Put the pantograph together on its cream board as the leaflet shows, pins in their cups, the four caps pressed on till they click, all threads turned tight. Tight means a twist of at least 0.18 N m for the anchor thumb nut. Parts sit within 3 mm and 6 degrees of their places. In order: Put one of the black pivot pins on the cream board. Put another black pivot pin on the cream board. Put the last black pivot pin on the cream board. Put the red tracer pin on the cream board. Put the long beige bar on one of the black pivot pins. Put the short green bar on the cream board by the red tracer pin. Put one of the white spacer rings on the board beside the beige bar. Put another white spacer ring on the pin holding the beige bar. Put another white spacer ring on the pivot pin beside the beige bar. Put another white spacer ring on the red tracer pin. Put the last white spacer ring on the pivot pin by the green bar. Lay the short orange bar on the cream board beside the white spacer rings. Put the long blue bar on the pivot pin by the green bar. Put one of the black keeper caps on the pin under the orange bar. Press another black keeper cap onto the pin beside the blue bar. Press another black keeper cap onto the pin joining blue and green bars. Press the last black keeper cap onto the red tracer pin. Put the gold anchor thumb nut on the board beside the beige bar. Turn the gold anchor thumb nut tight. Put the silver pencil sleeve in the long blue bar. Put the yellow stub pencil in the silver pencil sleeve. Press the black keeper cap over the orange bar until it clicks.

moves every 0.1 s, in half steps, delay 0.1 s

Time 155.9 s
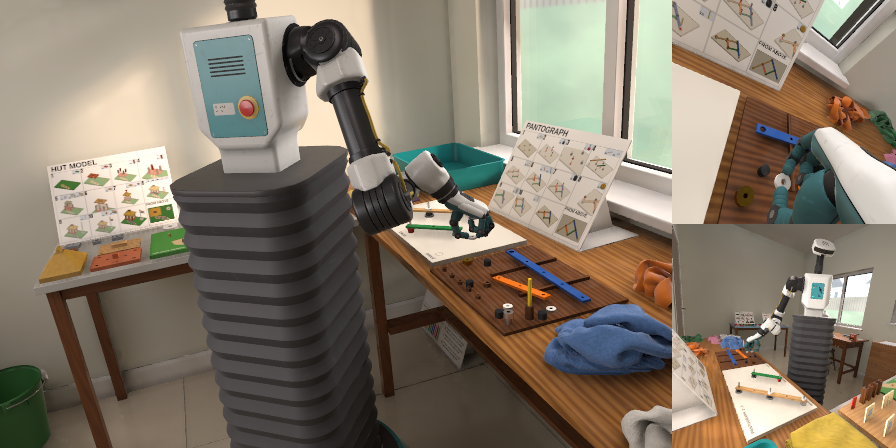C521 R567641577499600501600501493007t518531606i519561608m507544568r490541561l478540555e510587502

R526498625500462500500
R527498622500460500500
R526496620503460501500
R527496622503458501500
R527496622503460501500
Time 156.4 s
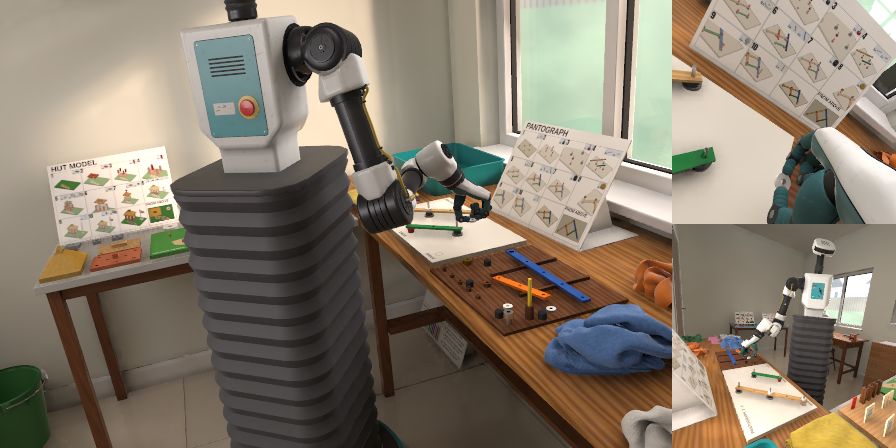C521 R574640605498600501597502525007t518531606i519561608m507544568r490541561l478540555e512596526

R525498623501460502500
R524498621501460502500
R524498621503462501500
R525496619503464501500
R523496613503468501500
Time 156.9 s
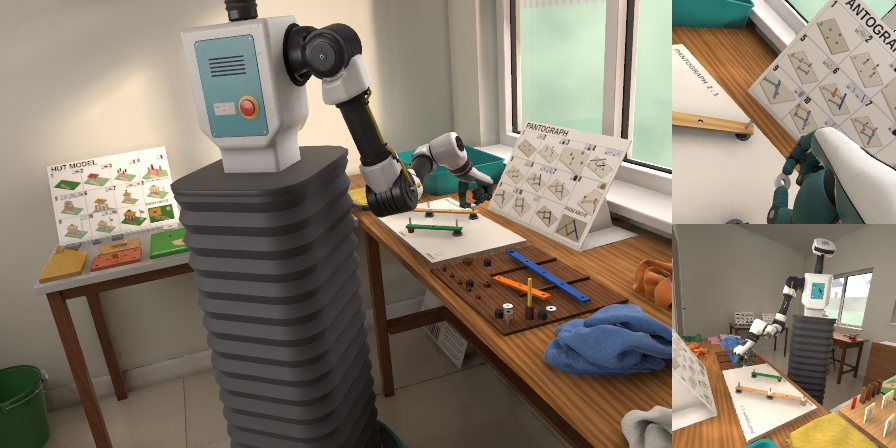C521 R581641637496600500582503557007t518531606i519561608m507544568r490541561l478540555e519596556

R522496602500472500500
R518498584500480500500
R513498565500486500500t499501500i500496499l501500499
R506496537502492499500
hold
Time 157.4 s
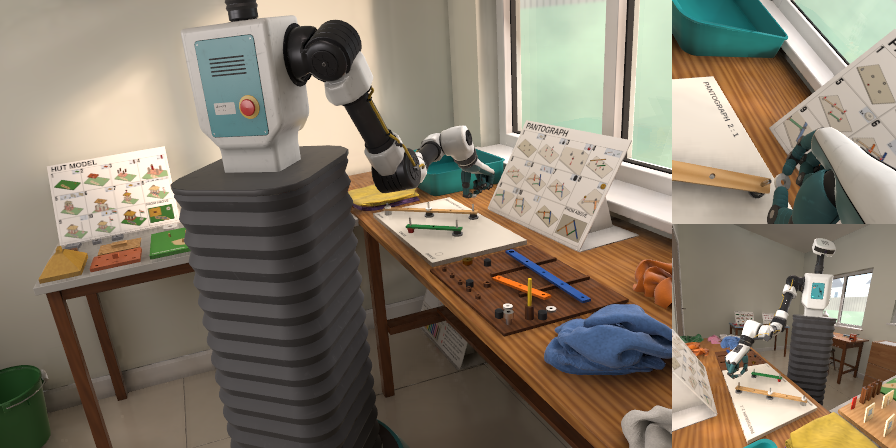C521 R585641655495600499572504570007t518531607i518561608m507544568r490541561l479540555e523590573

R498496501
hold
hold
R497510499500500509500
R497524499501500517500
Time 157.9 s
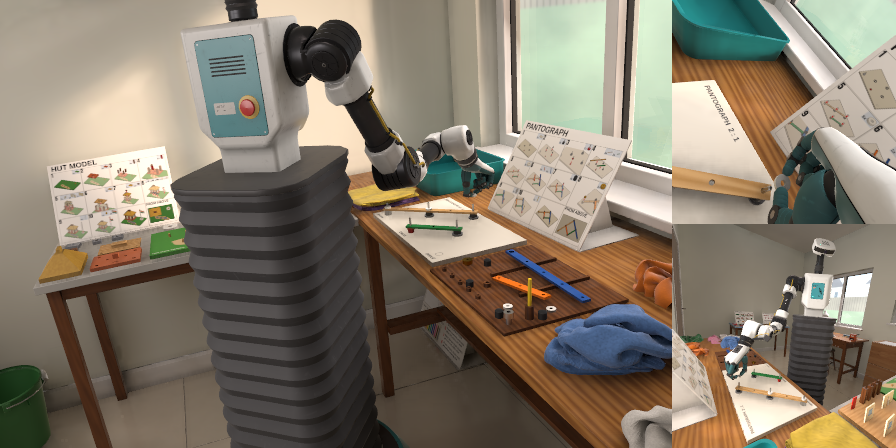C521 R585641656495600500571503570007t518531607i518560608m507544568r490541561l479540555e523590574

R497528499501500515500
R497522499
R497514499
R497508499
R497506499
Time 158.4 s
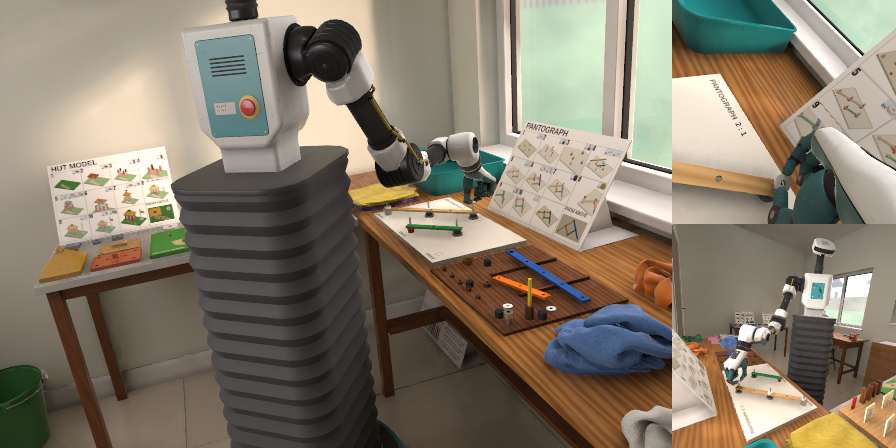C521 R585647656487599500571509570007t518531607i518560608m507544568r490541561l479540555e525588576

R497504499
hold
hold
hold
hold
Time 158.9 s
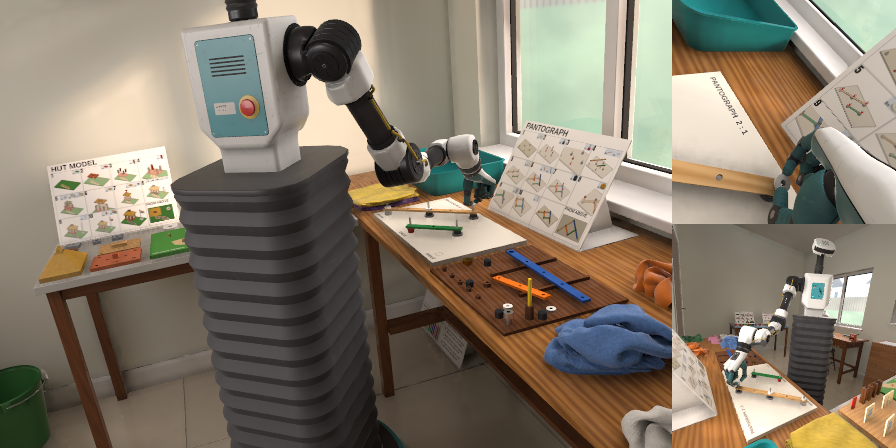C521 R585648656487599500571509570007t518531607i518560608m507544568r490541561l479540555e525588576

hold
R496496497
R496496495
hold
hold
hold
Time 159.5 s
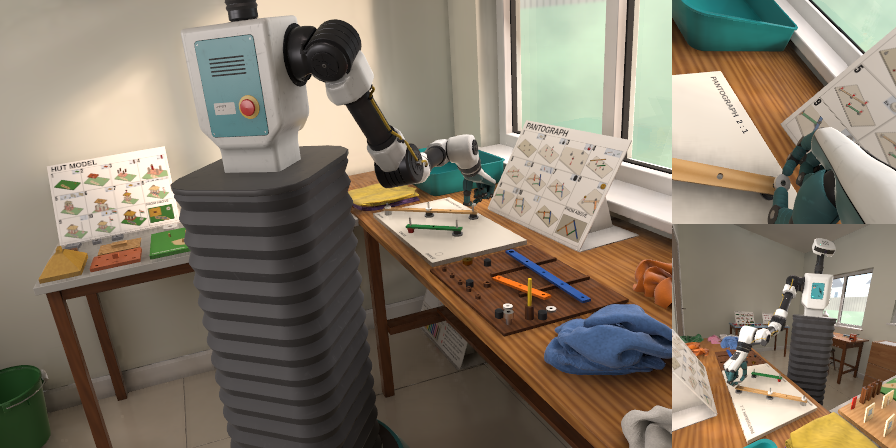C521 R585648656487599500571509570007t518531607i518560608m507544568r490541561l479540555e525588576

R497504499
R497514499
R497518499
R497516499
R498510501
R497506499
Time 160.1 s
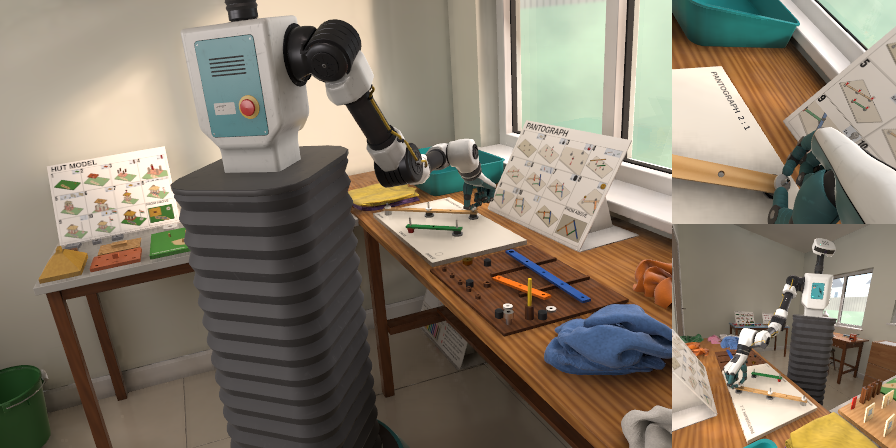C521 R585651656487599500571509570007t518531607i518560608m507544568r490541561l479540555e525588576

hold
R497498499i501498499
Rt500500499i500499500
R497496499t500499500i500501500
R497494499t500496501i499503500
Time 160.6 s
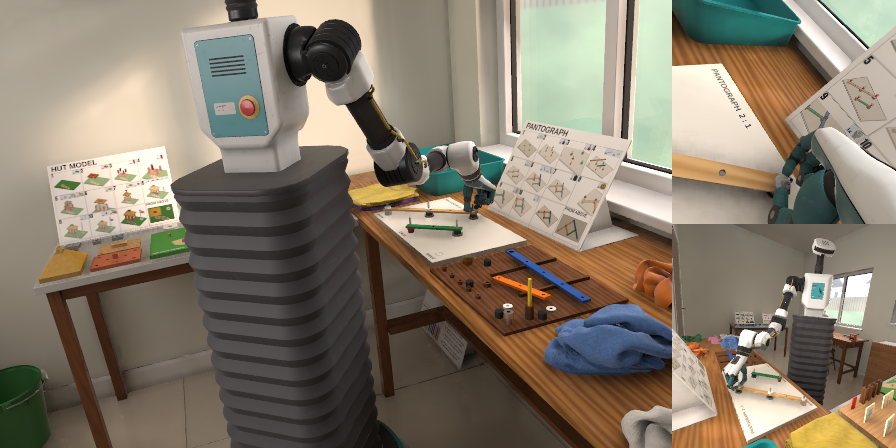C521 R585653656487599500571509570007t517531607i518561608m507544568r490541561l479540555e524588577

Rt500494502i499506500
Rt500496500i499506500m500500503r500500502l500500502
Rt500499499m500500504r500499503l500499503
Rt500501498m500500505l500498503
R499494498r500499503l500499503
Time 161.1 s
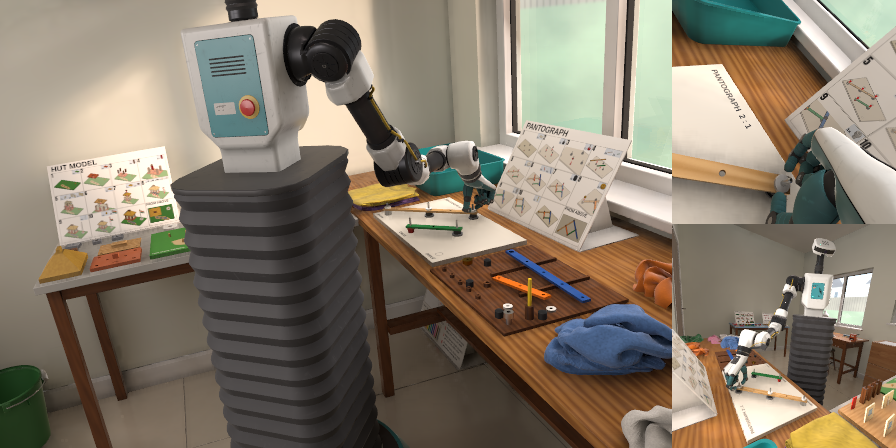C521 R585652656487599500571509570015t517526607i517567608m507544571r490541563l479539557e524588577

R499490498r500500502
R497478499t500498500i500502499m500500501r500500502
R497462499
R496442497501502497500
R497426493500504496500i500501500
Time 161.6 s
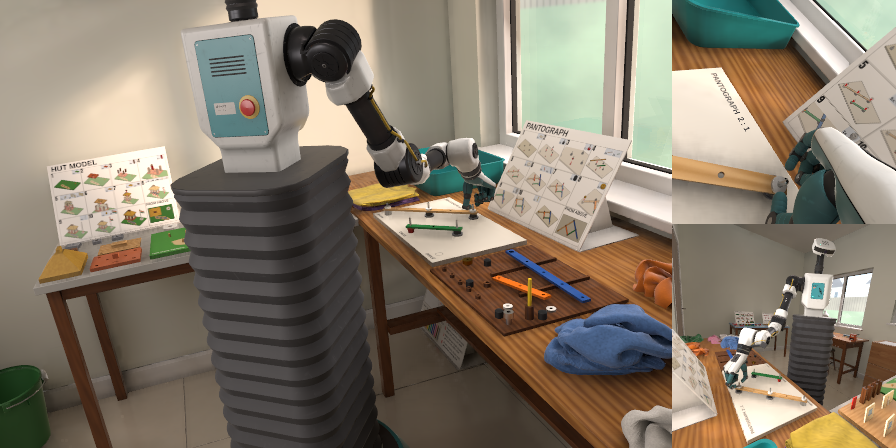C521 R585649656487599500571509570016t518525606i517569608m507544574r490540566l478539559e525588576

R495426471498506492500
R496442440499506489500t499500500
R494466412498506487500
R493484401499508489500
R494492408498508492500
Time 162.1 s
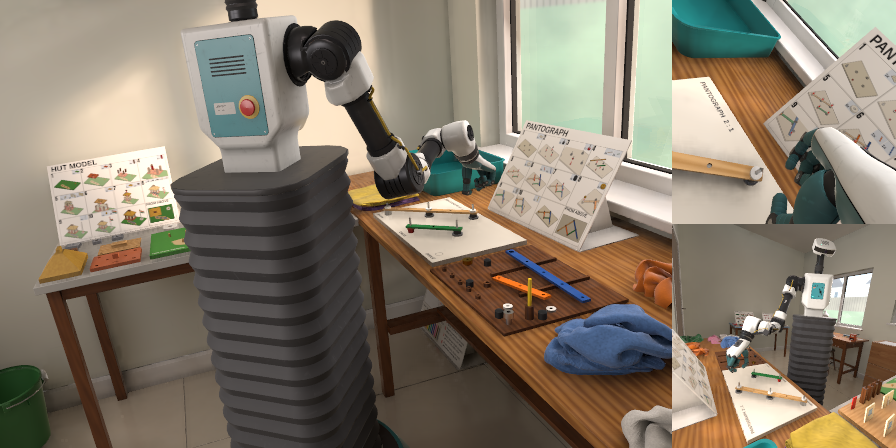C521 R584635644496600500575503567017t517524607i517570607m507544574r490540566l478539559e523594559

R495498420499506494500
R497498446
R496498473498500496500
hold
hold
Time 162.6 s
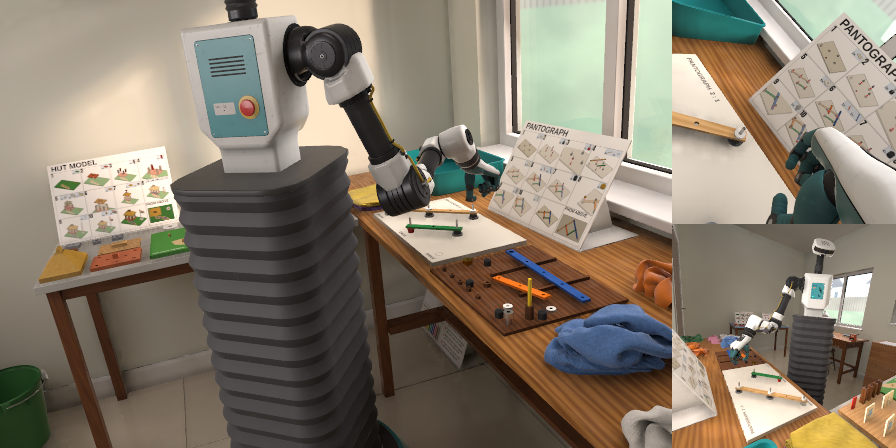C521 R584635630500600500577500564017t517524607i517570607m507544574r490540566l478539559e524595546

hold
hold
hold
R500498500
hold
R500498500
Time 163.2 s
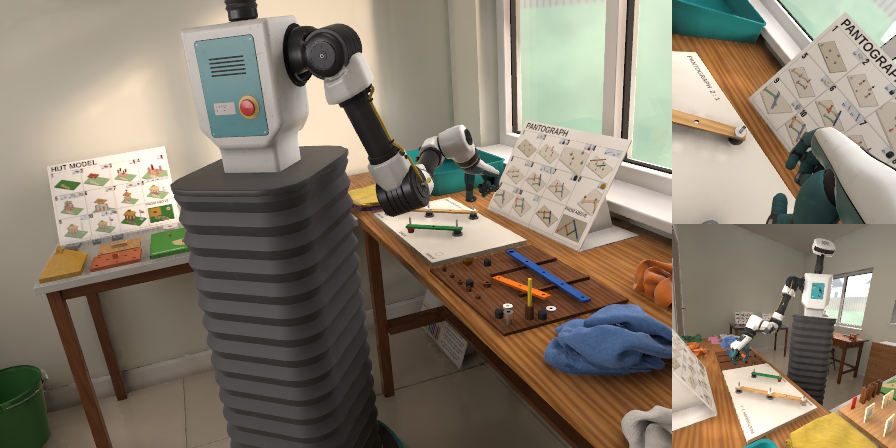C521 R584635630500600500577500564017t517524607i517570607m507544574r490540566l478539559e523595547

hold
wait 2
B500500498
B500500490
B500500479
B500500467
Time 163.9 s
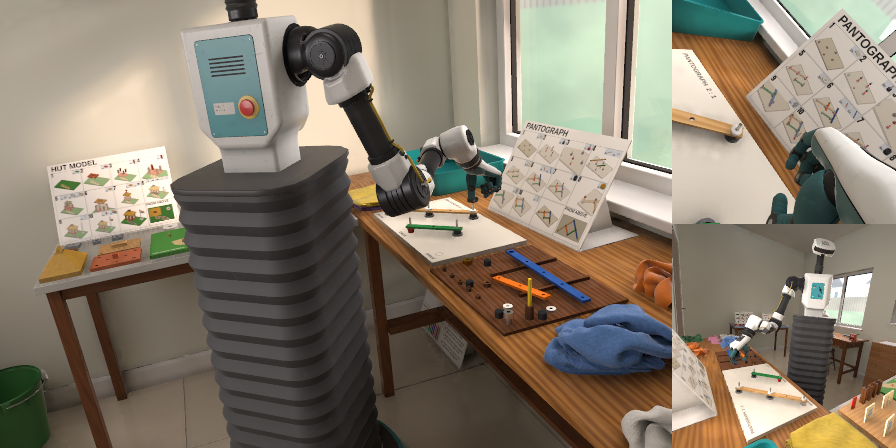C521 R586635627500600500578500562017t517524607i517570607m507544574r490540566l478539559e523595545

B500500457
B500500447
B500500438
B500500430
B500500425
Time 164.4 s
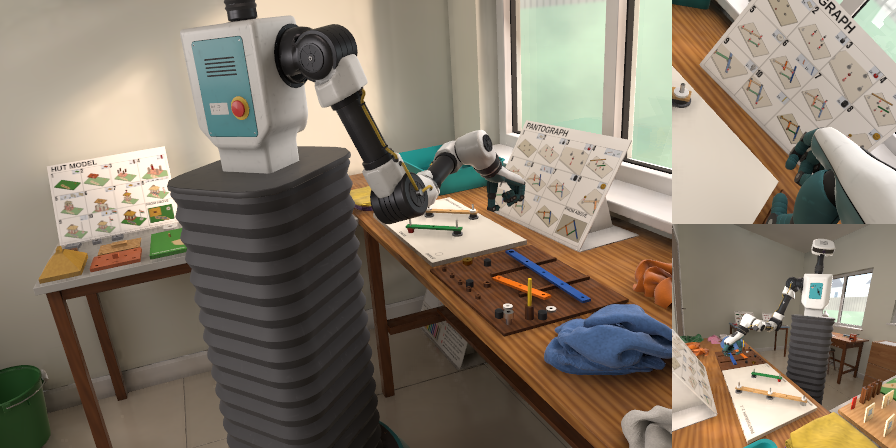C521 R596635603500600500588500548017t517524607i517570607m507544574r490540566l478539559e520595534

B500500420
B500500417
B500500416
B500500418
B500500420
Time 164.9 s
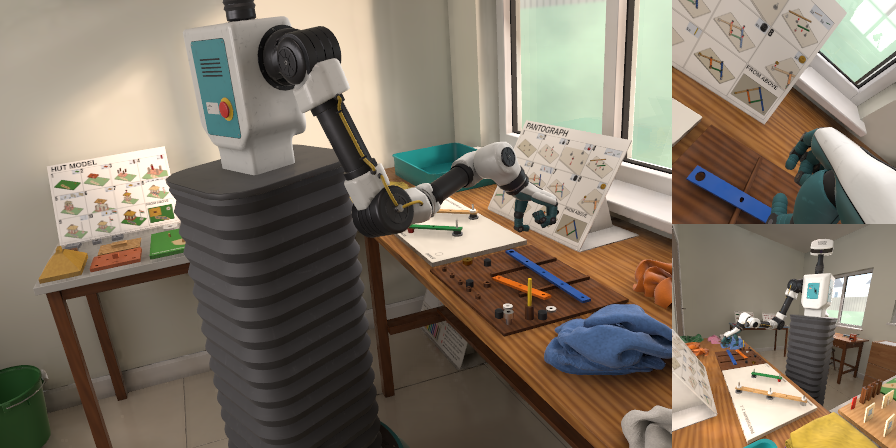C521 R602635555500600500598500517017t517524607i517570607m507544574r490540566l478539559e507595512

B500500425
B500500430
B500500437
B500500445
B500500455
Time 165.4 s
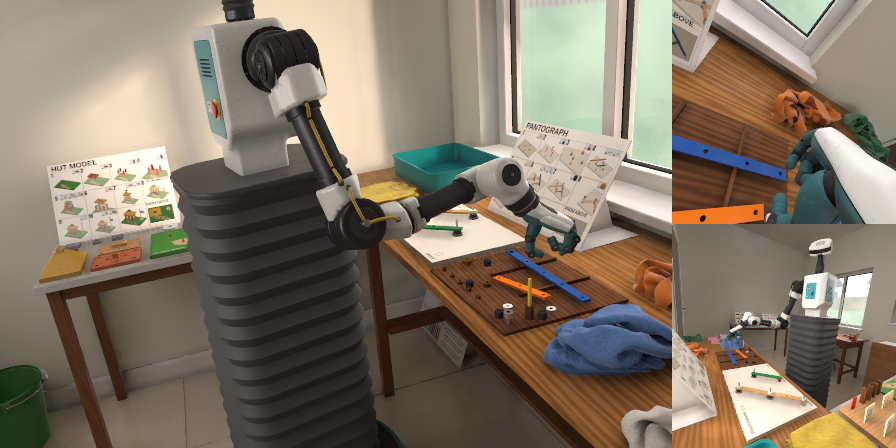C521 R597635521500600500600500495017t517524607i517570607m507544574r490540566l478539559e496595502

B500500466
B500500476
B500500488
hold
hold
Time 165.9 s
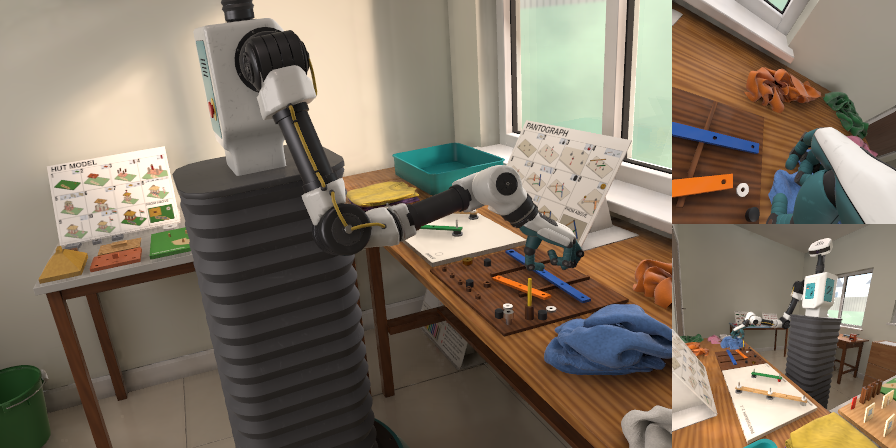C521 R592635508500600500599500486017t517524607i517570607m507544574r490540566l478539559e489595497

R501518511 B500500500
R504542518
R503568521
R504578518500498500500
R501582511
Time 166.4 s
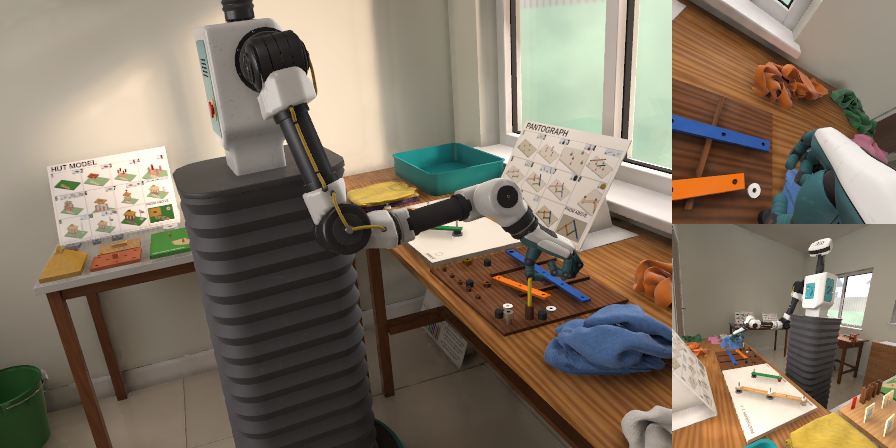C521 R593644510500600500599500486017t517524607i517570607m507544574r490540566l478539559e490596501

R500574504
R498560501
R498544501t501505500i501495500
R499524503
R499510503i500495500
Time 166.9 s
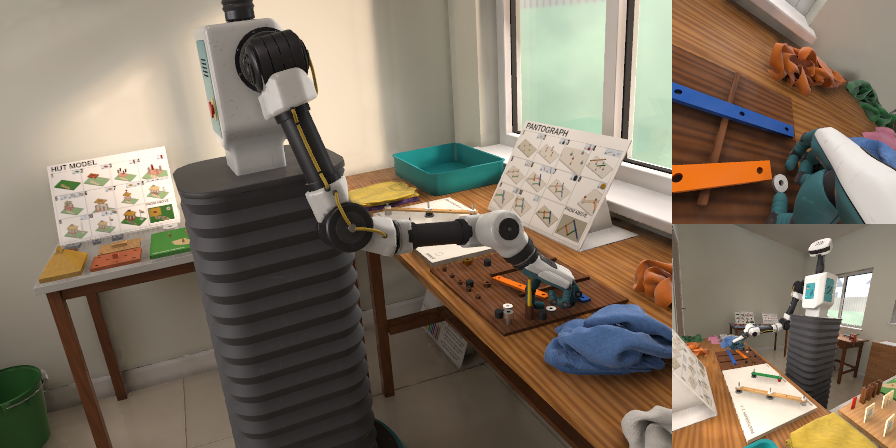C521 R593660511499600500599501487014t517526607i518567608m507544574r490540566l478539559e491597506

Rt500502500i500495500
hold
Rt500502500i501495501
R497498499t500503500i500495501
Rt500502500i500500501
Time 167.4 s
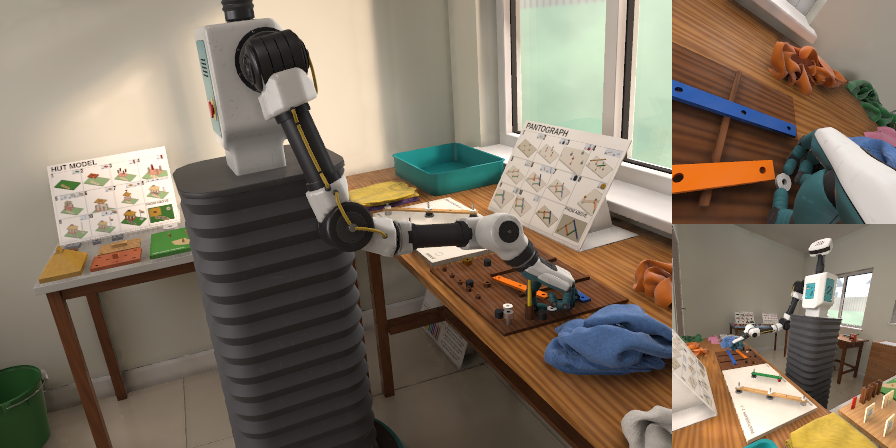C521 R594660511500600500599500487008t517530607i518561608m507544574r490540566l478539559e491597507

R496498500t500500499i500499499m500500499r500500499l501500499
Rm500500498r500501498l501501498
R498498501t500502499i500496499m500500497r500500497
Rm500500497r500500497l500501498
Ri500497499r500500498
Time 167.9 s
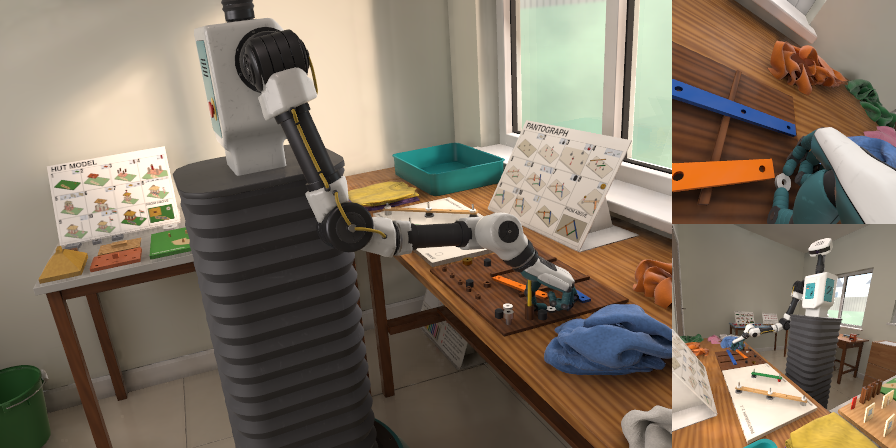C521 R593660511500600500599500487007t517530607i518560608m507544571r490540563l479540557e491597507

Rm500500498l500500499
Rr500501499
R498496501
R498494501
R501492502
R501490502
R501488502
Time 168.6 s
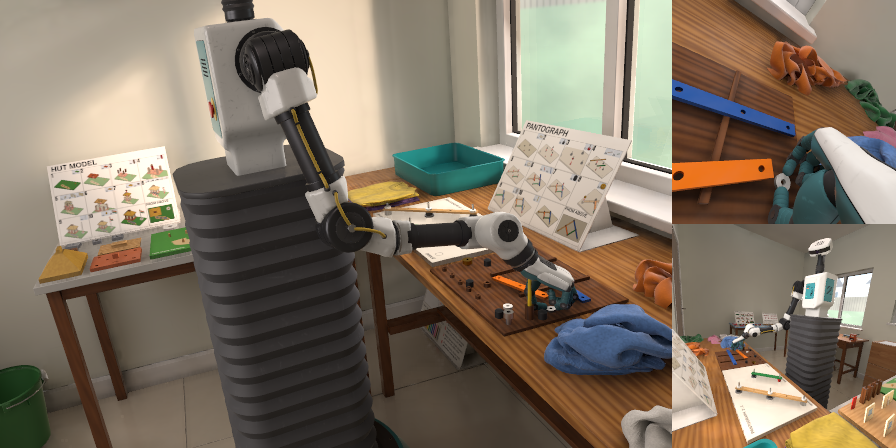C521 R593660511499600500599501487006t517531607i518561608m507544569r490541562l479540556e491597506

hold
R498494501
hold
hold
R498484501
R499468503
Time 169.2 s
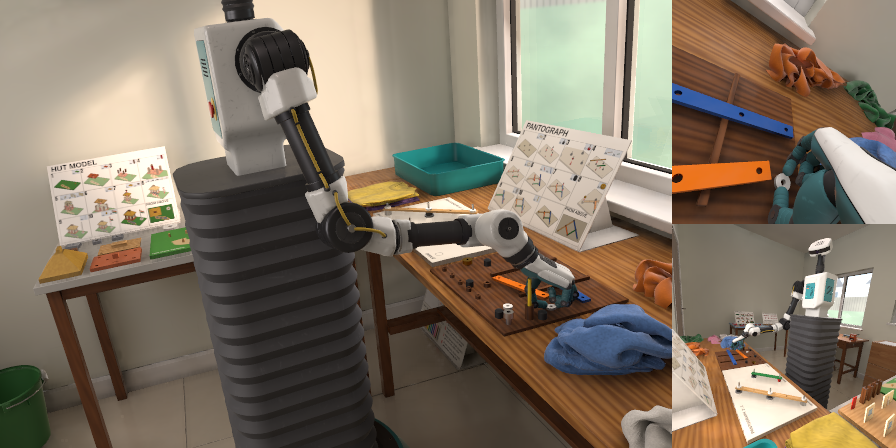C521 R593659511500600500599500487006t517531607i518561608m507544569r490541562l479540556e491597506

R499444503500502500500
R498428501501506502500
R496410500501510502500
R486400498502512504500
R453416494504512503500
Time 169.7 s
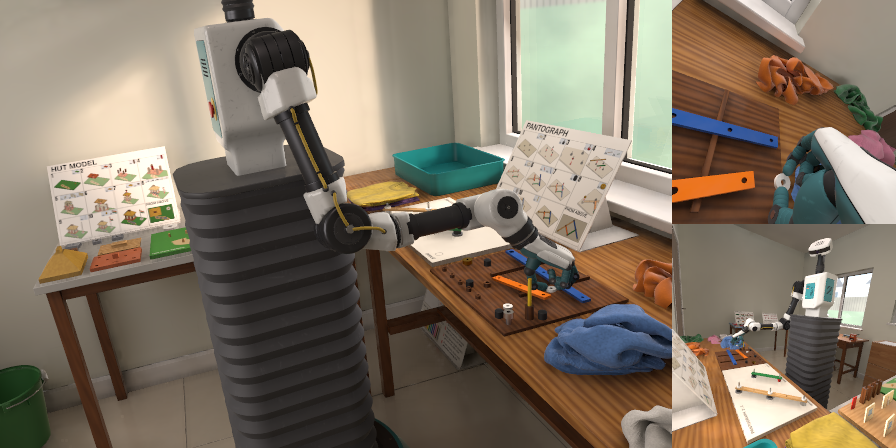C521 R593644511499600500598501482006t517531607i518561608m507544569r490541562l479540556e489596503

R416442487504514503500
R387474481502514504500
R380488480502516504500
R384498480502514504500
R395500483502512504500
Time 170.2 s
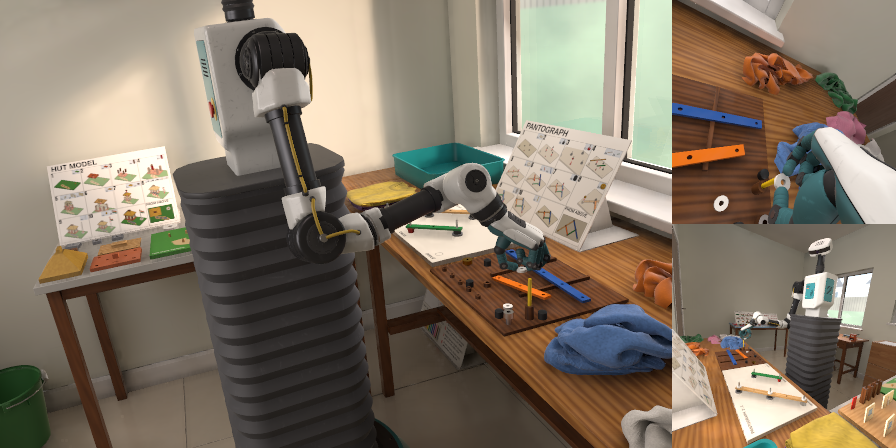C521 R575634508498600502596503472006t517531607i518561608m507544569r490541562l479540556e475597494

R414500486502508504500
R431498491502506504500
R460498495
hold
hold
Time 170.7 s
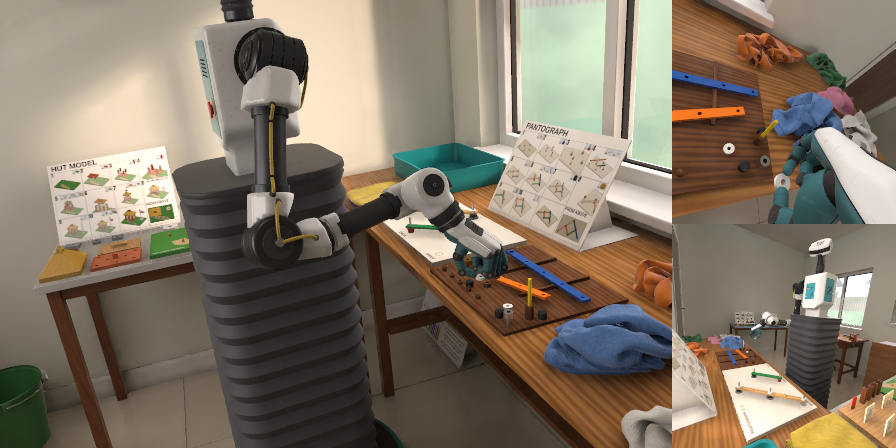C521 R555634504496600504594505466006t517531607i518561608m507544569r490541562l479540556e458593486

hold
hold
hold
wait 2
R502500504
hold
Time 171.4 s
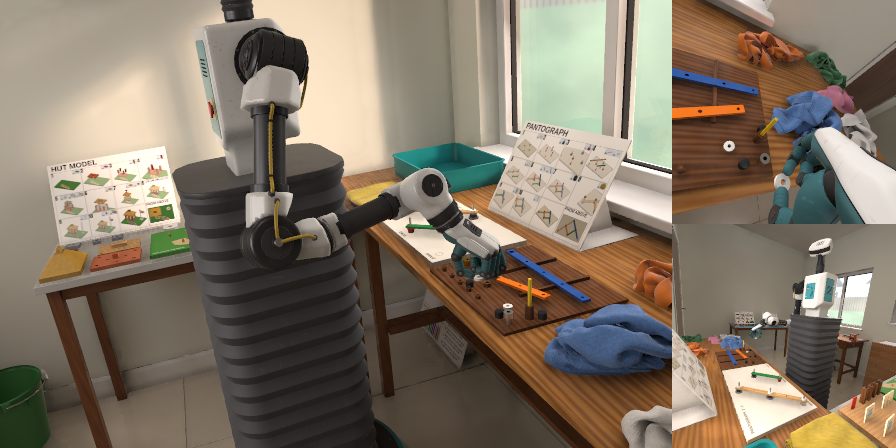C521 R555634504496600504594505466006t517531607i518561608m507544569r490541562l479540556e457593486

hold
hold
hold
B500500504
B500500511
B500500520
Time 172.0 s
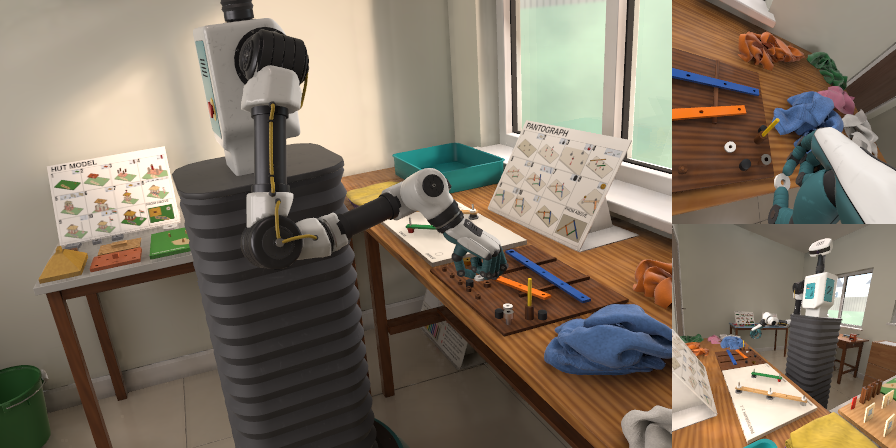C521 R555634505496600504594505466006t517531607i518561608m507544569r490541562l479540556e458593487

B500500528
B500500536
B500500544
B500500552
B500500558
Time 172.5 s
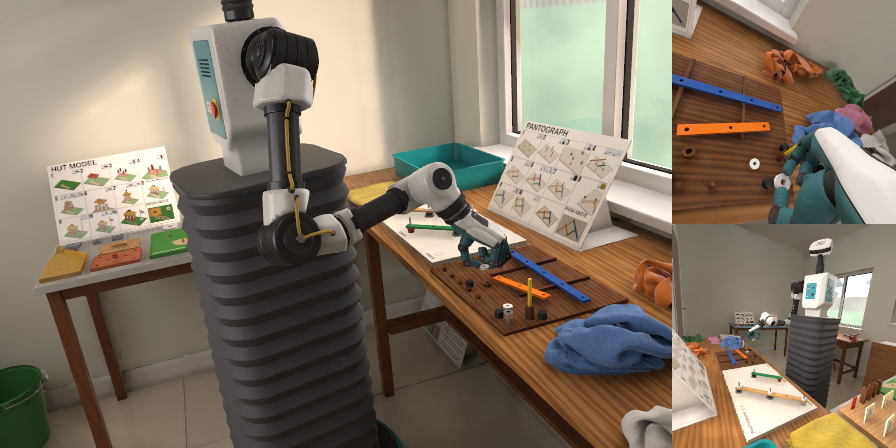C521 R561634519495600504597505478006t517531607i518561608m507544569r490541562l479540556e466593488

B500500565
B500500570
B500500575
B500500579
B500500582
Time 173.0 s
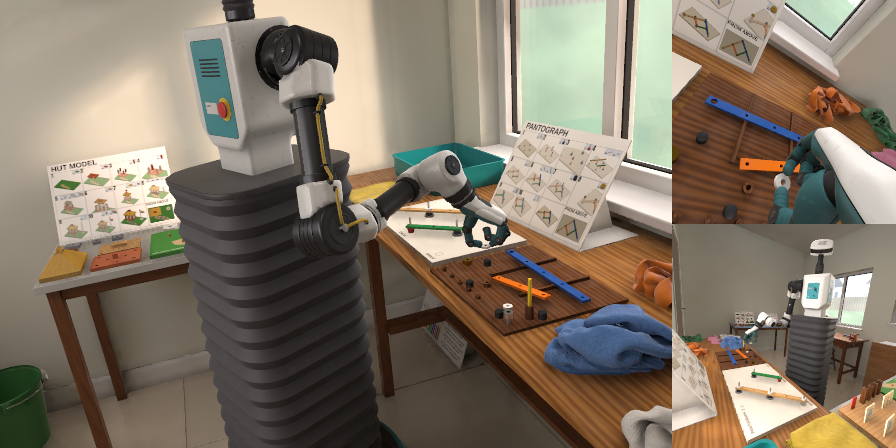C521 R568634550494600502600505506006t517531607i518561608m507544569r490541562l479540556e486593495

B500500584
B500500586
B500500588
B500500587
B500500585
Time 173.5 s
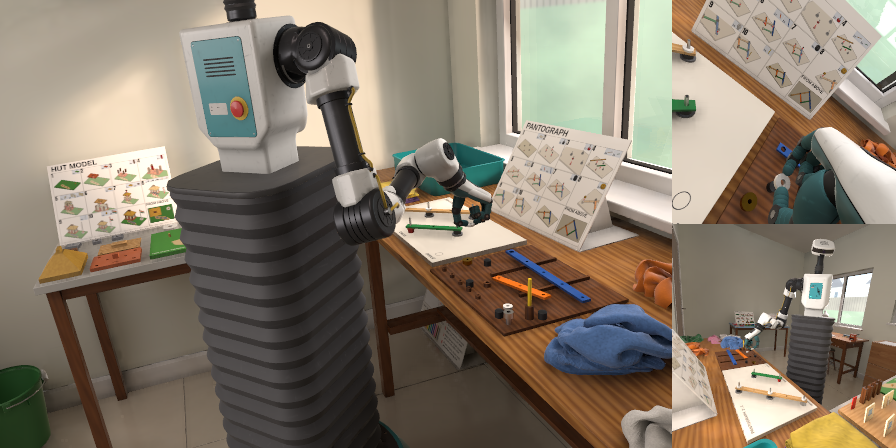C521 R566634587494600500593505536006t517531607i518561608m507544569r490541562l479540556e504593509

B500500584
B500500581
B500500578
B500500573
B500500569
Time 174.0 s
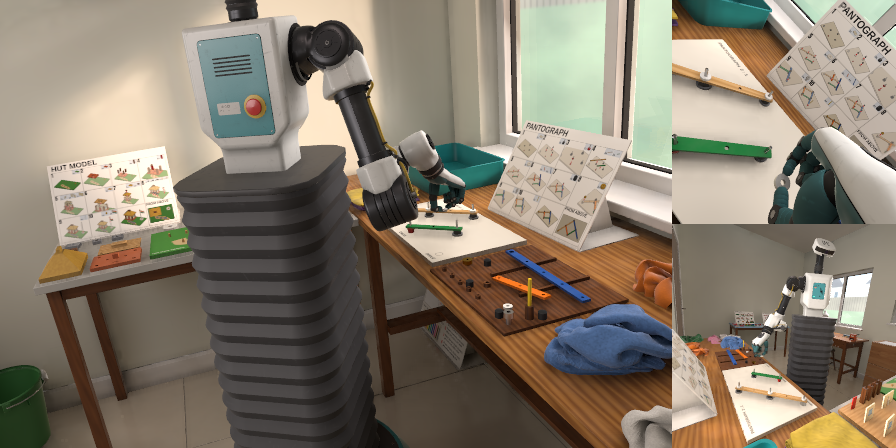C521 R553634618494600498579506561006t517531607i518561608m507544569r490541562l479540556e517594526

B500500563
B500500556
B500500549
B500500542
B500500535
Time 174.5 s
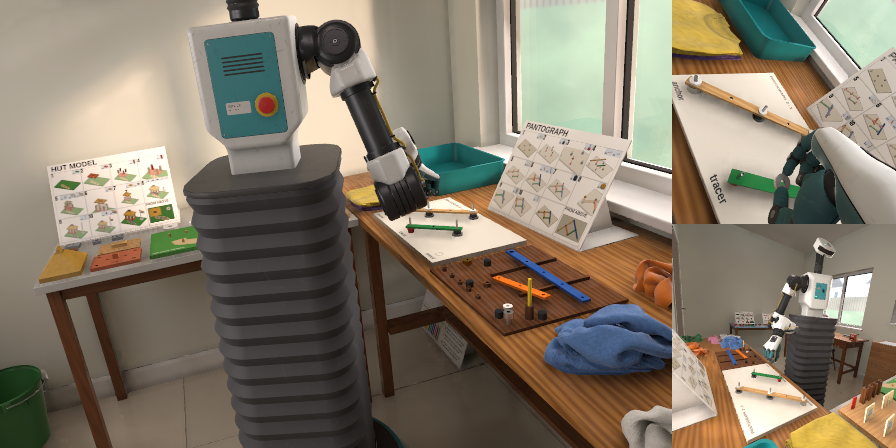C521 R540634637495600497566506575006t517531607i518561608m507544569r490541562l479540556e522593540

B500500527
B500500518
B500500509
hold
hold
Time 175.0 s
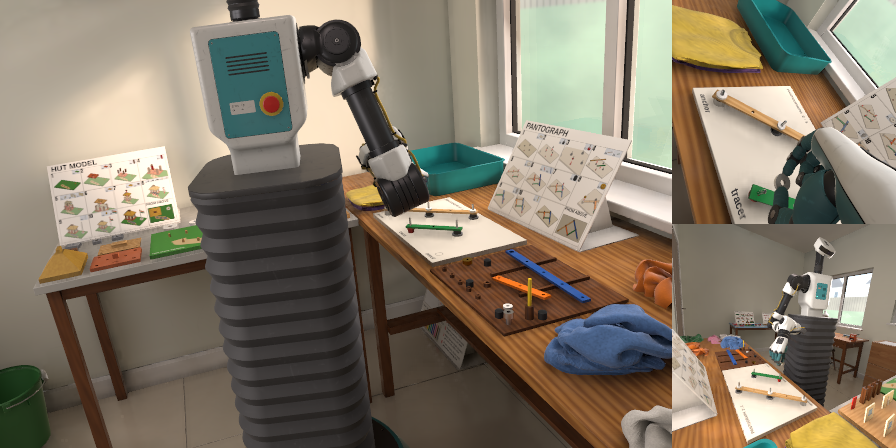C521 R535634642495600497561505579006t517531607i518561608m507544569r490541562l479540556e523593544

R498504501
R499534498503500505500
R502566495504500509500
R502564495502500510500
R499540498
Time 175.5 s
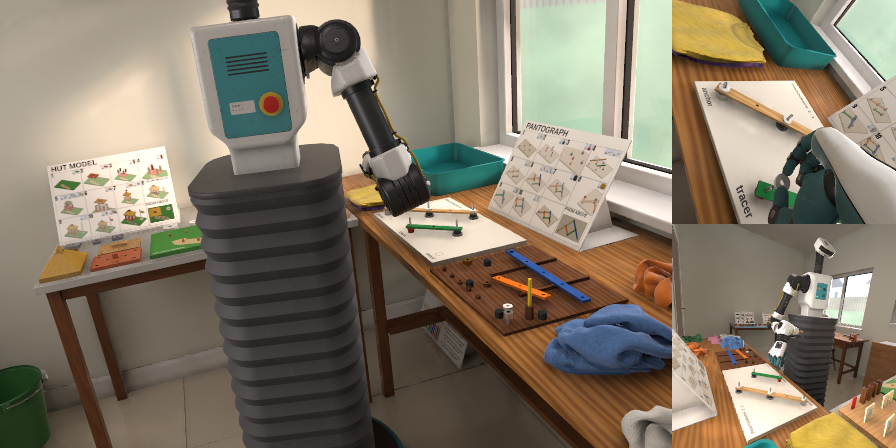C521 R536642642491600498561507579006t517531607i518561608m507544569r490541562l479540556e523593542

R498518501
R496512502
R498508501
R498506501
hold
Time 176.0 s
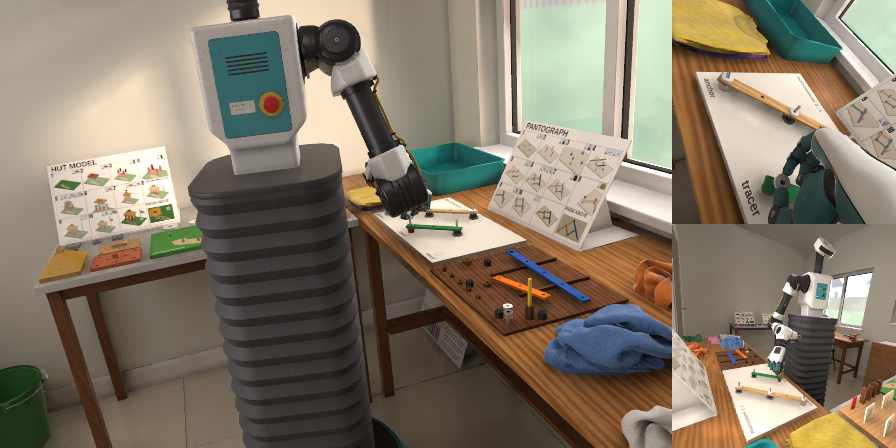C521 R536647641489599499561507579006t517531607i518561608m507544569r490541562l479540556e522593542

hold
hold
R498506501
R498514501
R498520501
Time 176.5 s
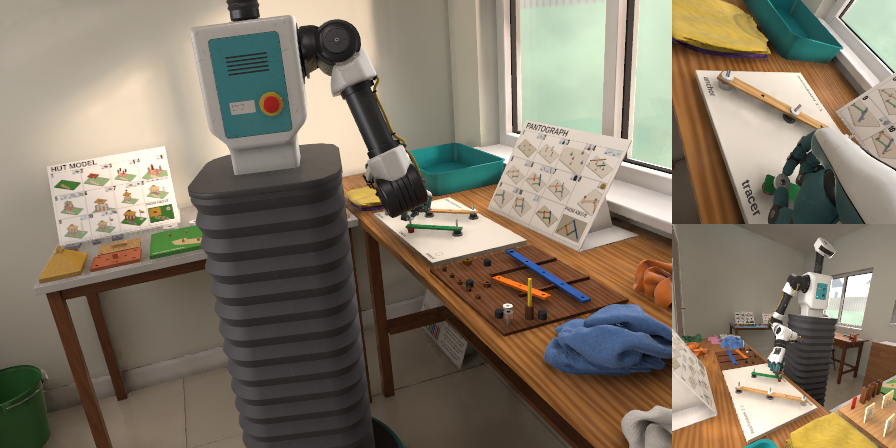C521 R536648641489599499561507579006t517531607i518561608m507544569r490541562l479540556e522593542

R497518504
R497512504
R498508501
hold
Rt500500499
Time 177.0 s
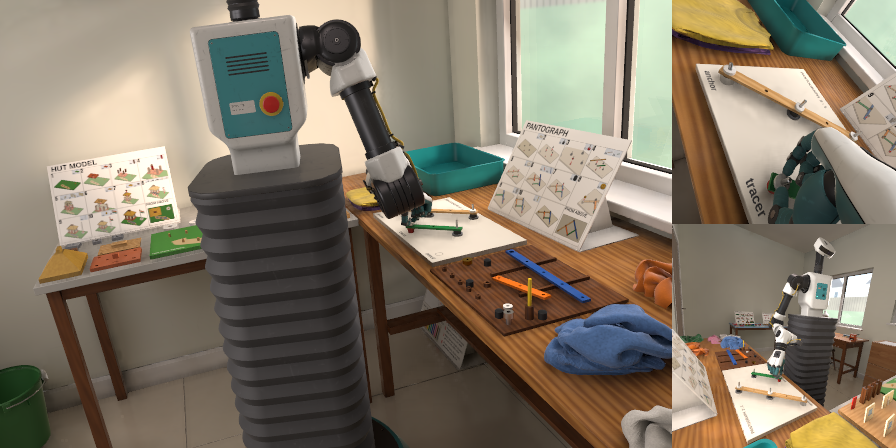C521 R536652641489599499561507579006t517531607i518561608m507544569r490541562l479540556e520594543

R498496501t500500499i500499500
Rt500499500i500501500
Rt500497500i500504500
Rt499494501i499506500
Rt500496500i499506500m500500502r500500502l500500501
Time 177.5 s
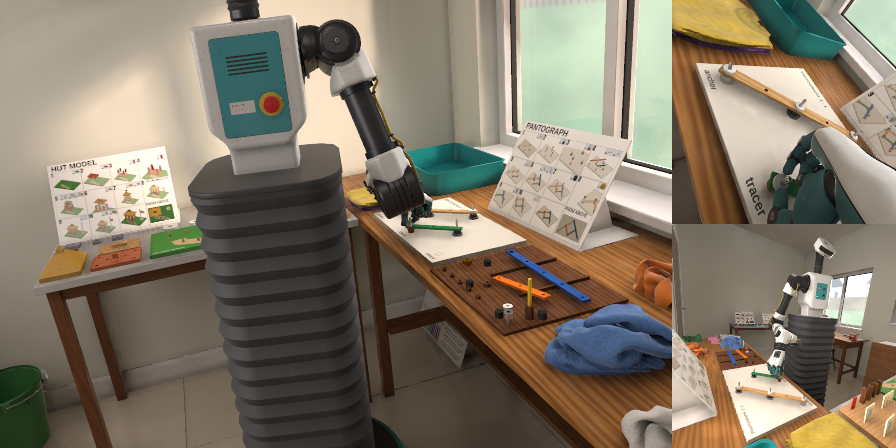C521 R536652641489599499561507579009t517529607i518563608m507544569r490541562l479540556e520594542

Rm500500504l500500502
hold
R498494501m499500503r500500502
R498492501l500500501
R498480501t500498500i500502500
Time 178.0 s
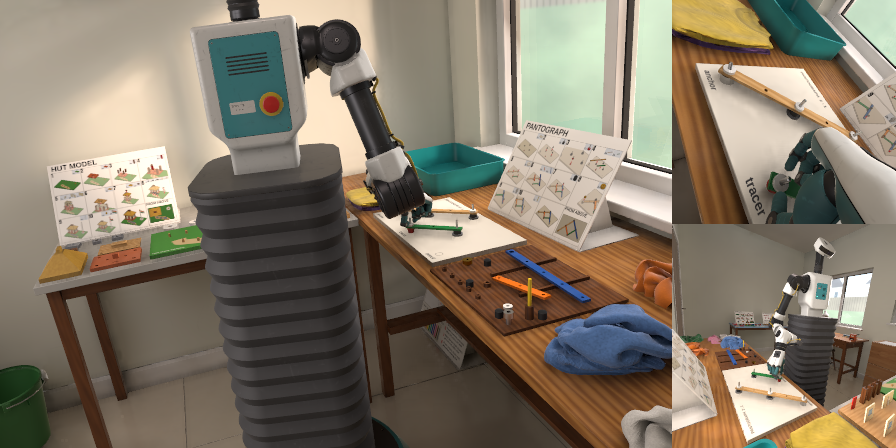C521 R536652641490599499561507579015t517526607i517568608m506543573r490541564l478540558e520594542

R498466501501502497500r500499501
R499448503500510496500l501499501
R499436503501522493500
R504434509500530491500
R515442517499534489500
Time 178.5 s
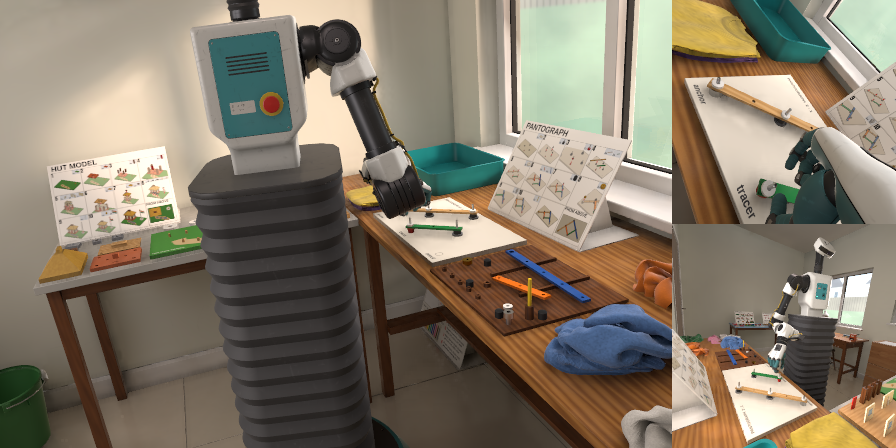C521 R536642641493600500568505574018t517524607i517570608m506543574r490540566l479539560e521594542

R529460528498534490500
R539478537498530490500
R534492530497522493500
R519496517
hold
